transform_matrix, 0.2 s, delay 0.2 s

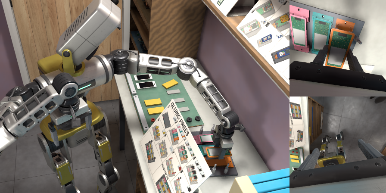R 308 -150 419, 0 0 -100, 0 -100 0, 110. L 518 449 95, 0 -1 -100, 85 -53 0, 54. Base. Camera 978 -427 1211, -57 49 -66, 62 78 5
right matrix: 1.000 0.000 0.000 0.308 0.000 -1.000 0.000 -0.150 0.000 0.000 -1.000 0.419; gripper: 0.110
left matrix: 0.531 0.847 -0.004 0.518 0.847 -0.531 -0.005 0.449 -0.007 -0.001 -1.000 0.095; gripper: 0.054
base: 0.000 0.000 0.000

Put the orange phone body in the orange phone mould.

right matrix: 1.000 0.000 0.000 0.307 0.000 -1.000 0.000 -0.150 0.000 0.000 -1.000 0.419
left matrix: 0.538 0.843 -0.002 0.528 0.843 -0.538 -0.007 0.449 -0.007 0.001 -1.000 0.045; gripper: 0.045
